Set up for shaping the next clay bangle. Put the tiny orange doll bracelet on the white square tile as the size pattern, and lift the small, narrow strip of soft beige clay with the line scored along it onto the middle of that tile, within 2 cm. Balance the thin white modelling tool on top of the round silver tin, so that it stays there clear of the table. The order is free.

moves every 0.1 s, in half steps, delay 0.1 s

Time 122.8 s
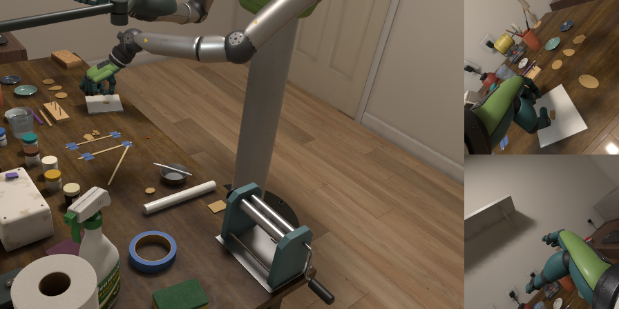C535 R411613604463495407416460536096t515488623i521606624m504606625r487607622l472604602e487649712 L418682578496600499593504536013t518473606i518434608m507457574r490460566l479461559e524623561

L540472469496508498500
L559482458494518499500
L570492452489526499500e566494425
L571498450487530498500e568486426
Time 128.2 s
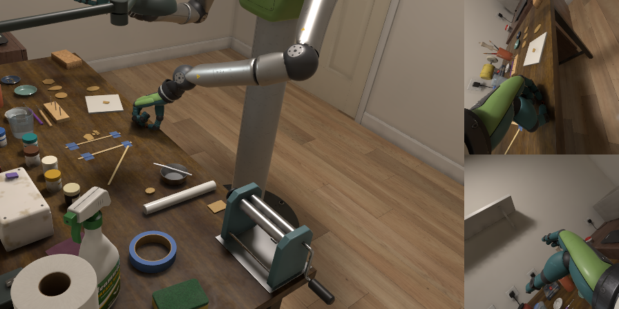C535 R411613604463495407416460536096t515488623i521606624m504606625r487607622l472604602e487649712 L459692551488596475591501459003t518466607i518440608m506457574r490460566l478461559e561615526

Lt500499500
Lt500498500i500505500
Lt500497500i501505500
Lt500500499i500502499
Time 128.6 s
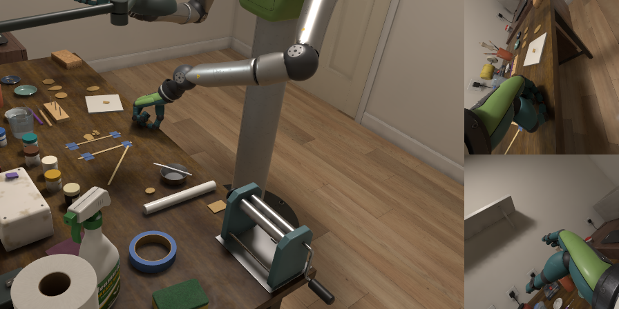C535 R411613604463495407416460536096t515488623i521606624m504606625r487607622l472604602e487649712 L459691551487596475591501459000t518464607i518444608m506457574r490460566l478461559e561615526

Lt500499498i500503498m500500497r500500497l501500498
L501504498
L501498498t501497499i501504498m500500497r500500497l501500497
L501492498m500500497r500500497
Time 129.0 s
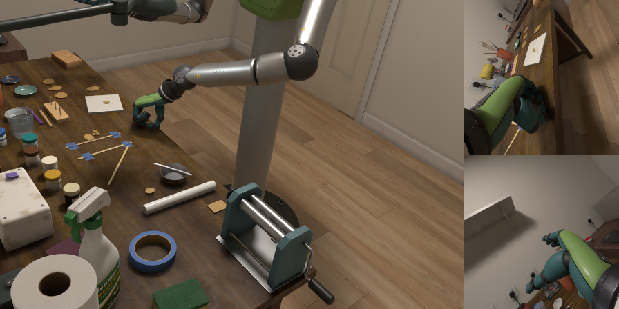C535 R411613604463495407416460536096t515488623i521606624m504606625r487607622l472604602e487649712 L459692551488596475591501459000t517465606i519445608m506457571r490460564l479461558e561615526

L500484500m500500497l500500498
L498480499t500497499m500500497r500499498l500499498
L498478499t499498499i500503498
L500478500r500498499
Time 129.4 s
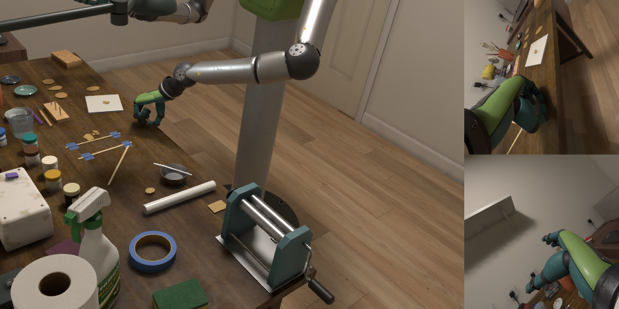C535 R411613604463495407416460536096t515488623i521606624m504606625r487607622l472604602e487649712 L460689551488596475591501459000t518465606i519445608m506457568r490460561l479461555e562614525

L500480500t500499500i500501500m500500501
L498482499t500499500
L500488500t500496501i500501501m500500507r500501506l500501505
L500496500
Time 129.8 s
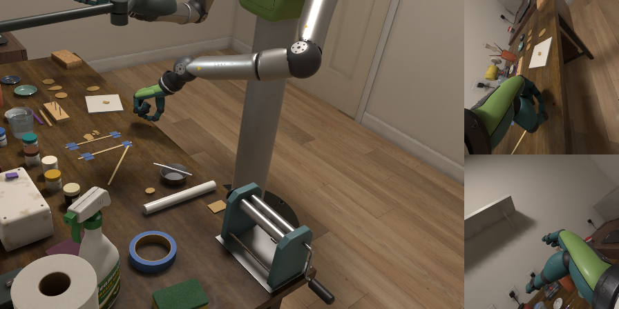C535 R411613604463495407416460536096t515488623i521606624m504606625r487607622l472604602e487649712 L459684551488596475591501459000t518462606i519448607m506457568r490458560l479460554e562612524

Lt500496500
L500500500t500500499
L503502504503490499500t500502500i500499500
L508506506507476499500t500507501i499493500
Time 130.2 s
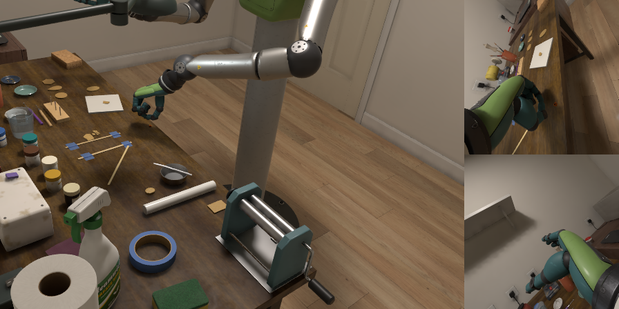C535 R411613604463495407416460536096t515488623i521606624m504606625r487607622l472604602e487649712 L459684551488596475591501459000t517460607i519447608m506457574r490460566l479461559e562612524

L509510509510470498500t500511500i498487500
L508508506510468498500t500511501i498488500
L506506505509468500500
L506506505507468499500t500503500
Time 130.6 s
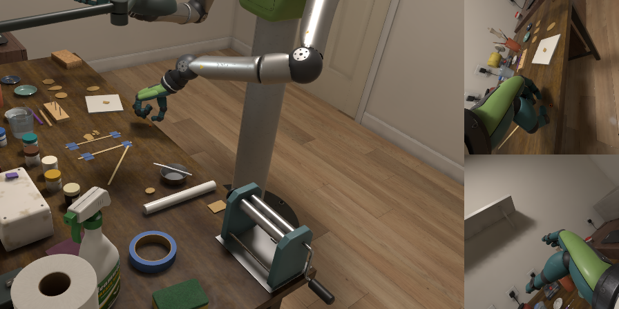C535 R411613604463495407416460536096t515488623i521606624m504606625r487607622l472604602e487649712 L461685552493598479598502479009t517470607i518436608m506457574r490460566l479461559e565617527

L508506506508468497500t500501499
L508506506510470498500
L508508506510470498500
L507510508508468497500e501518516
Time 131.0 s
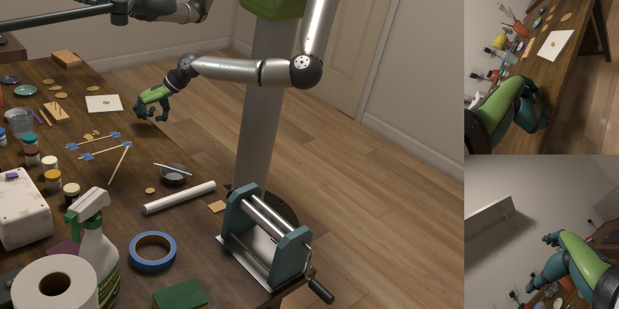C535 R411613604463495407416460536096t515488623i521606624m504606625r487607622l472604602e487649712 L463687554499599485600502503013t517473607i517433608m506457574r490460566l479461559e566623531

L506506505505478498500
hold
hold
L499500502
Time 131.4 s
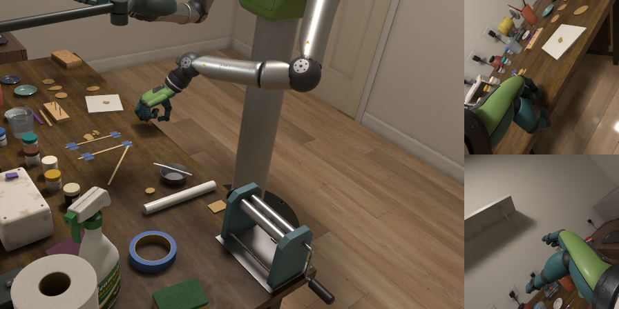C535 R411613604463495407416460536096t515488623i521606624m504606625r487607622l472604602e487649712 L465688555501599490598501519013t517473606i517433608m506457574r490460566l479461559e567626533

hold
hold
L500502500t500497500i500503500
L498504499t500497499i501503499r500500499
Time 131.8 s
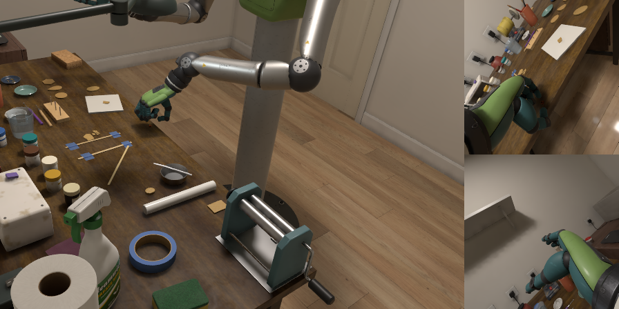C535 R411613604463495407416460536096t515488623i521606624m504606625r487607622l472604602e487649712 L465688555501599490598501519013t517473606i517433608m506457574r490460566l479461559e567626533

L496508498t500499500i500501500r499500500
L497510496i500501500
L497508496t500498500i500503499m500500499r500500499l500500499
L496508496t500499500i500501500m500500501r500500501l501500500
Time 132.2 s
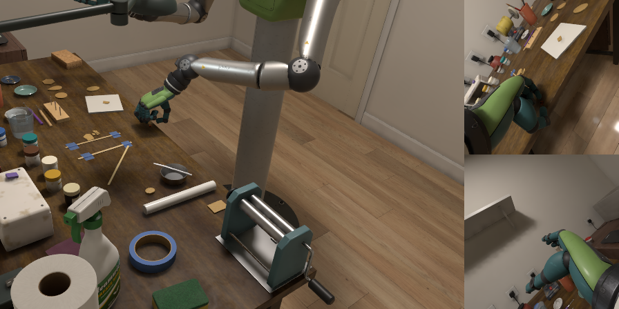C535 R411613604463495407416460536096t515488623i521606624m504606625r487607622l472604602e487649712 L464690555502599490598500519010t517471606i518436608m506457574r490460566l479461559e566626533

L496508494m500500501r500500501
L496508494i500499500l500500501
L496508494
L498506495
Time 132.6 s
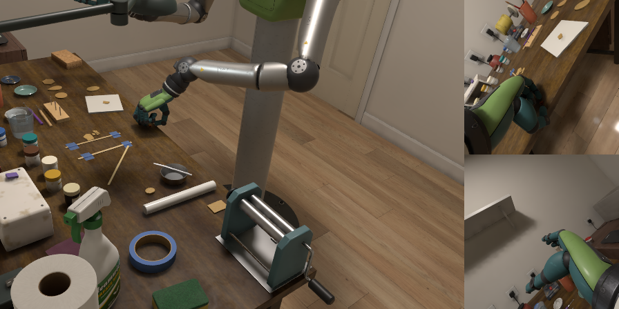C535 R411613604463495407416460536096t515488623i521606624m504606625r487607622l472604602e487649712 L463692554501599490598500519009t517470606i518436608m506457574r490460566l479461560e566627534

L498506495
L496508494
L500500500
hold
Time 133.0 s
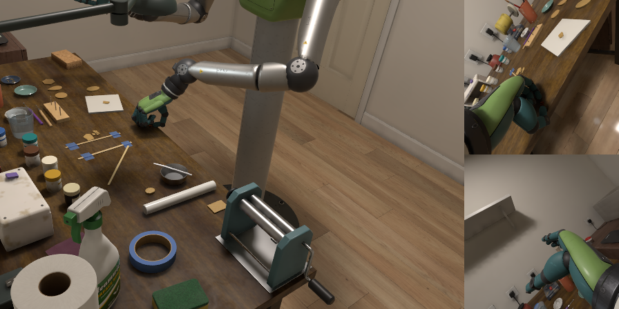C535 R411613604463495407416460536096t515488623i521606624m504606625r487607622l472604602e487649712 L462692553501599490598501519008t517470606i518437607m506457574r490460566l478461560e565627534

Li499499501
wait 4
Lt500497500i500502501
Lt500495500i500504500
Li500505500
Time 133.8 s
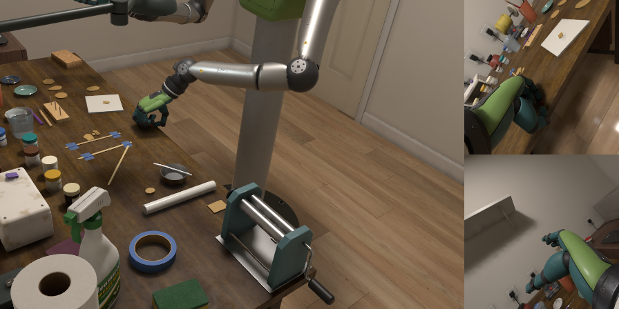C535 R411613604463495407416460536096t515488623i521606624m504606625r487607622l472604602e487649712 L463692553501599490598501519008t517470606i518437608m506457574r490460566l478461560e565627534

Lt500497500i501505500
Li500505500
Lt500498500i500505500
Lt500498500i500505500
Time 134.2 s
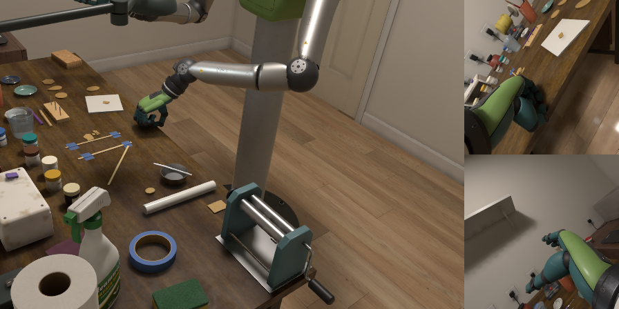C535 R411613604463495407416460536096t515488623i521606624m504606625r487607622l472604602e487649712 L463692553501599490598501519000t517465606i518443608m506457574r490460566l478461560e565627534

Lt500497500i500504500
Lt500500499i500501499r500500499l501500499
Lt501498498i501503498m500500497r500500497l501500498
Ll501500497
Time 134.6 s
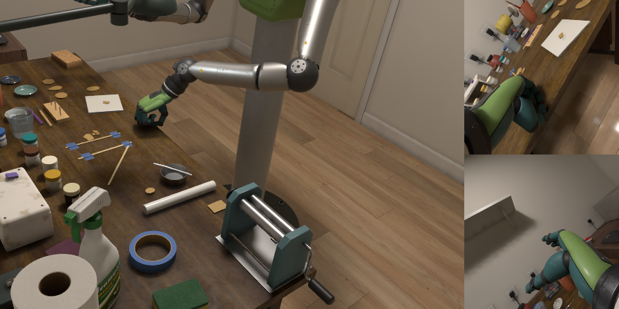C535 R411613604463495407416460536096t515488623i521606624m504606625r487607622l472604602e487649712 L463692553501599490598501519000t517464607i519445608m506457574r490460566l478461560e565627534

L502498501t501496498i501504498m500500497r500500497
L500494500m500500497r500500497l501500497
L496488498m500500497r500500497
L494484499m500500497r500500497l500500498
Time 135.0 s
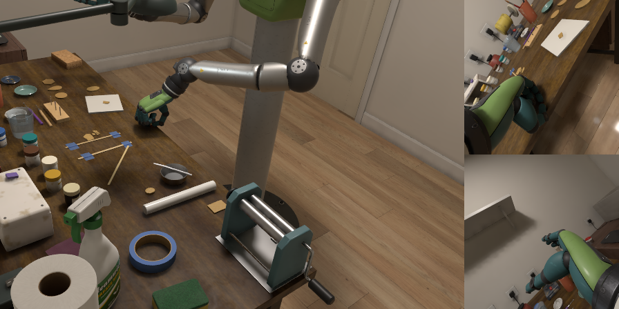C535 R411613604463495407416460536096t515488623i521606624m504606625r487607622l472604602e487649712 L463692553502599490598500519000t518465606i519445607m507457571r490460562l479461556e565627534

L491482500m500500497r500499497l500499498
L485482499
L480482499m500499497l500499498
L479484501
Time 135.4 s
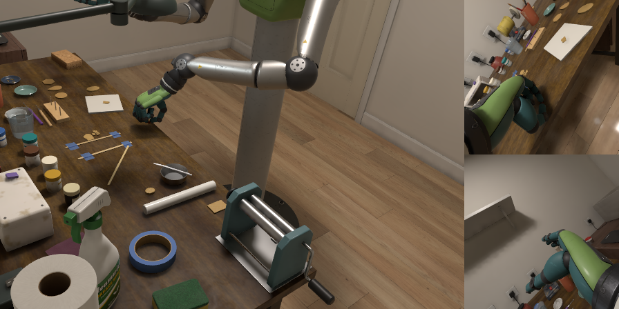C535 R411613604463495407416460536096t515488623i521606624m504606625r487607622l472604602e487649712 L461688553501599490598501518000t518465606i519446607m507457567r490459559l479460554e564626533

L486490502r500499499l500499499
hold
hold
hold
